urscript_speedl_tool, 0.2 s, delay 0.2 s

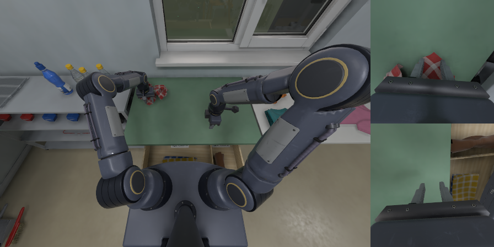R 142 598 341, 0 100 0, 0 0 -100, 36. L -263 706 588, -1 100 6, -99 0 -14, 40. Base. Head 0 60. Camera 1480, 0 87 50, 100 0 0

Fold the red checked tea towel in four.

speedl(in_tool([0.000, 0.000, 0.000, 0.00, 0.00, 0.00]), a=5) # right
rq_move(172) # right
speedl(in_tool([0.032, 0.002, -0.002, 0.00, 0.00, 0.00]), a=5) # left
rq_move(163) # left
set_base([0.000, 0.000, 0.00])
set_head([0.00, 0.00])
